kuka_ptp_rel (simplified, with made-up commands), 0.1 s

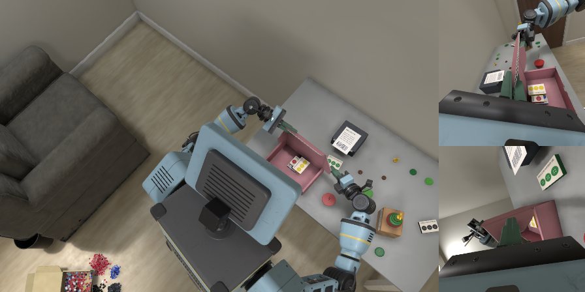R joints 48 24 -40 79 97 -55 -155, 535 -47 152, 19 91 -38, -7 -37 -92, 0. L joints 35 29 -12 96 -86 69 -90, 512 162 236, 29 -91 -30, -85 -10 -52, 3. Torso joints 500. Base. Camera 53 -243 1689, 12 36 -92, 76 -63 -15

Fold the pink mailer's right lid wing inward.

R: PTP_REL {A1 -0.86, A2 0.02, A3 -0.74, A4 2.26, A5 -1.55, A6 1.28, A7 1.94}
L: PTP_REL {A1 -0.04, A2 0.01, A3 0.01, A4 0.09, A5 -0.01, A6 -0.02, A7 0.04}
L: GRIP(0.0)
